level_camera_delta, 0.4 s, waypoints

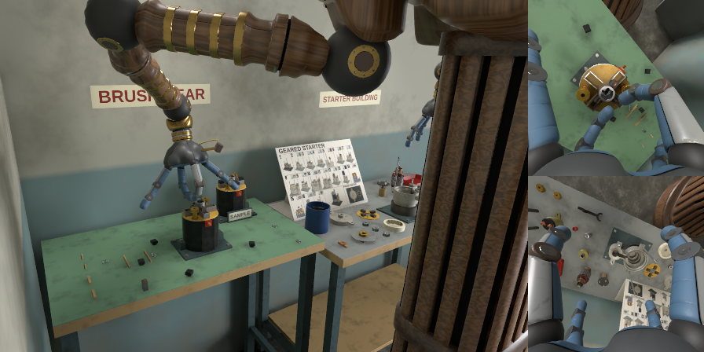R 701 313 1469, 0 100 0, -99 0 -16, 195, tips 0 -110 179, 109 0 179, 0 109 179, -109 0 179. L -201 416 1028, 19 95 -26, 52 -32 -79, 19, tips 0 19 163, 145 0 158, 0 -19 162, -145 0 159. Base. Camera 1373, 1 31 95, 100 -3 0

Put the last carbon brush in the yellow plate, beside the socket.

R501500500t500500500i500500500m500500500r500500500 L476472434516535493505t500502500i501500499m500497500r499500499 B500500500
